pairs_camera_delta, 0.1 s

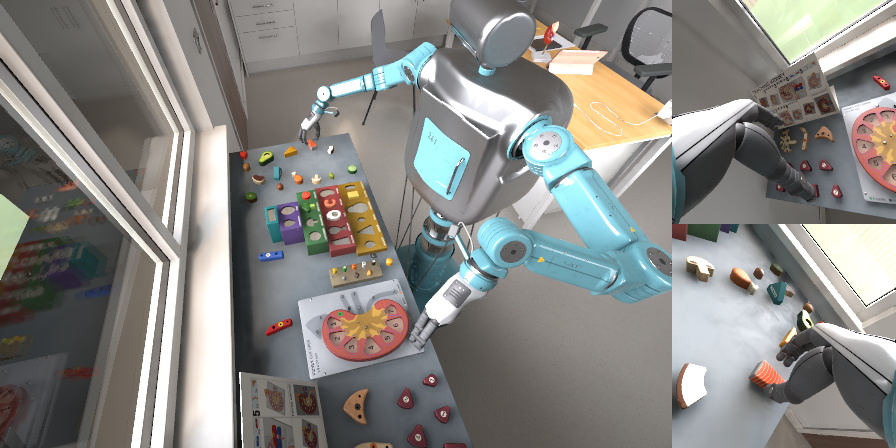R -118 -402 1565, 4 61 79, -88 40 -27, 40, tips 16 19 125, 24 74 126, 7 75 125. L 201 197 670, 3 61 79, 74 -55 39, 96, tips 15 12 123, 21 -106 124, 4 -106 125. Base. Camera 1032, -4 -61 -79

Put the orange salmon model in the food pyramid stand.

R: position x=+0 y=+3 z=+6 rotation rx=+0.0 ry=-0.3 rz=-0.4 grip=-4 thumb thumb_x=+0 thumb_y=+4 thumb_z=+0 index index_x=+0 index_y=-4 index_z=+0 middle middle_x=+0 middle_y=-3 middle_z=+0 | L: position x=+0 y=+0 z=+0
